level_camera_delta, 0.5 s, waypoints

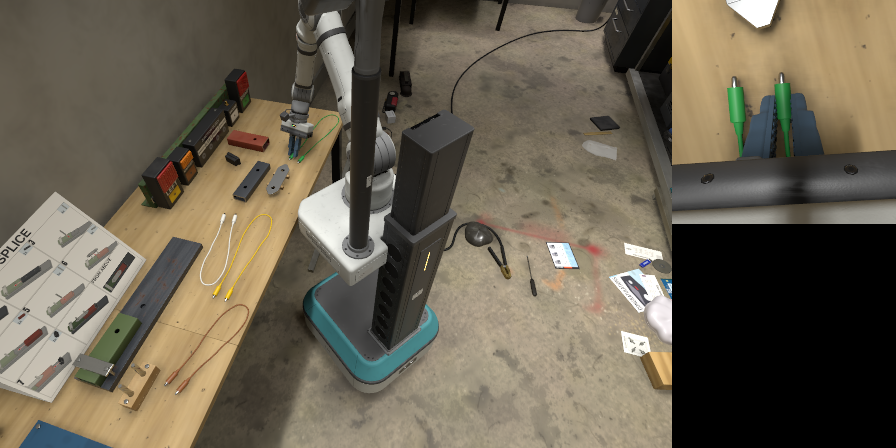R -175 969 1140, -21 89 -40, -88 0 47, 11. Base. Camera 985, -1 77 63, 100 2 0

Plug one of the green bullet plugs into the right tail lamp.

R491410530499534500489
